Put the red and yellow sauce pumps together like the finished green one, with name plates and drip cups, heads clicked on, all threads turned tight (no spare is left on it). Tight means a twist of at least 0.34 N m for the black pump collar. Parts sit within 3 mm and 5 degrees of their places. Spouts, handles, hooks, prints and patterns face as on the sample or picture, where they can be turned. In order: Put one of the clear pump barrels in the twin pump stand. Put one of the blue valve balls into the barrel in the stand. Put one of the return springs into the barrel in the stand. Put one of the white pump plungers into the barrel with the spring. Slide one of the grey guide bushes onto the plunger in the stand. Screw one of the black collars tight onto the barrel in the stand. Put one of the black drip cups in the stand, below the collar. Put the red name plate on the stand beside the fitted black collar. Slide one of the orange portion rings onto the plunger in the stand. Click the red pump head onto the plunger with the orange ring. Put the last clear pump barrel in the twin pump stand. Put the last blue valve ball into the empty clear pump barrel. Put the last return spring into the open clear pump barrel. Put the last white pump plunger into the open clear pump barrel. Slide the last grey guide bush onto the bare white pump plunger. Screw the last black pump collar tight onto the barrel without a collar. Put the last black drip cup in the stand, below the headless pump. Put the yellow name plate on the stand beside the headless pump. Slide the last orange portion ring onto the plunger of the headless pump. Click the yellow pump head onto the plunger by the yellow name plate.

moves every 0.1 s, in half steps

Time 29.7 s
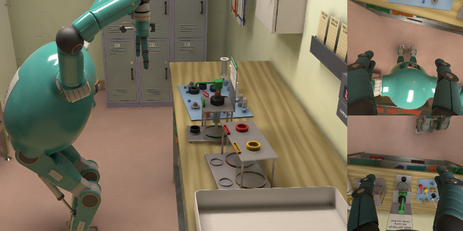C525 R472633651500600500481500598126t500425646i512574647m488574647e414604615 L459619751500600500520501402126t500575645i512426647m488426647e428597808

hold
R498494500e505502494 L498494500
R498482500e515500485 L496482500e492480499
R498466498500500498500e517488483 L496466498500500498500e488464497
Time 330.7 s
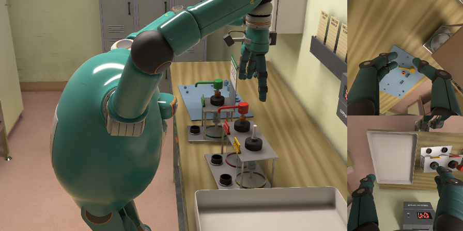C525 R551604514500600500487500599126t500425646i512574647m488574647e489573483 L576663688502600501421502438031t500525645i512476647m488476646e506607710

L448560603500486500500e432514554
L442566595500488500500
L439574587500488502500
L437576582498486500500
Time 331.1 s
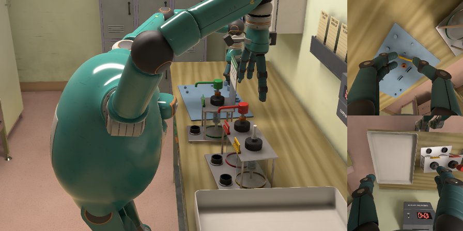C525 R551604514500600500487500599126t500425646i512574647m488574647e489573483 L563678709501600501428501431031t500525645i512476647m488476646e491611721

L436582576498486500500
L436586572500486500500
L443582559500488500500
L454572546500490502500
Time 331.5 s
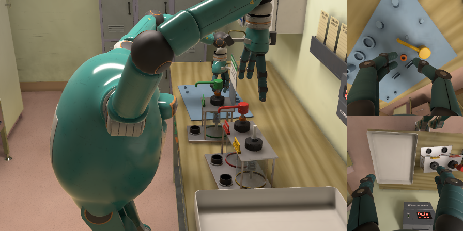C525 R551604515500600500487500599126t500425646i512574647m488574647e489573483 L550696723501600500435501424031t500525645i512476647m488476646e479615726

L470556529500492502500
L485540515
L495522506500498500500
L498510502
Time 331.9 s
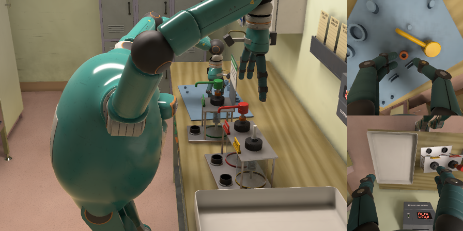C525 R551604514500600500487500599126t500425646i512574647m488574647e489573483 L546703726500600500437500422031t500525645i512476647m488476646e477617727

hold
hold
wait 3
L500518500500494500500t500498500i500502500m500501500
L500534500498488500500t500496499i500504499m500503499e514504497
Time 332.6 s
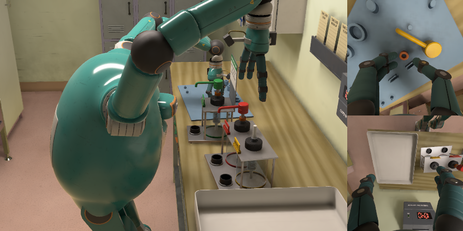C525 R551604514500600500487500599126t500425646i512574647m488574647e489573483 L546704726500600500438500422031t500525645i512476647m488476646e477618727

L500536500t500495500i500505500m500505500e512506497
L502524500t500496500i500505500
L500514500t500496500i500504500m500504500
L500506500t500496500i500505500m500504500
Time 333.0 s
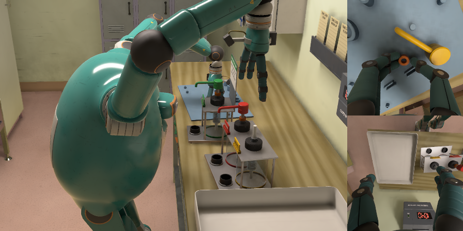C525 R551604514500600500487500599126t500425646i512574647m488574647e489572483 L546710726500600499442499419021t500519645i512482647m488481646e479619727

Lt500496500i500505500m500504500
Lt500496500i500505500m500504500
Lt500499500i500501500m500501500
Lt500497499i500502499m500503499
